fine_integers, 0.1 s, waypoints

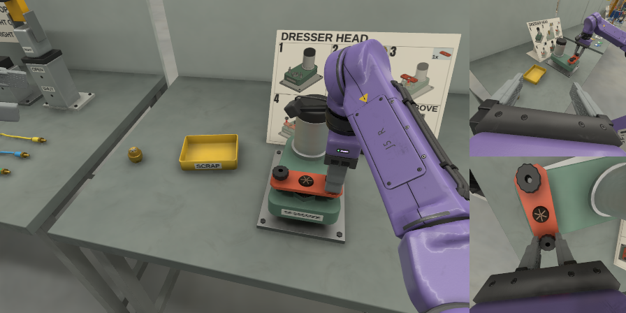R 472 -461 983, 0 0 -100, 99 -16 0, 31. L 427 70 1171, 48 -79 -38, -87 -50 -5, 94. Base. Camera 71 -366 1391, 73 16 -67, 16 -98 -7
47174,-46073,98298,23899,20377,-49,3074,42724,6979,117146,19307,-11607,13300,9400,0,0,0

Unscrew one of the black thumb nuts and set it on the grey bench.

47175,-46077,98263,19431,24669,-44,39,42694,7001,117159,19306,-11606,13302,9400,74,0,8
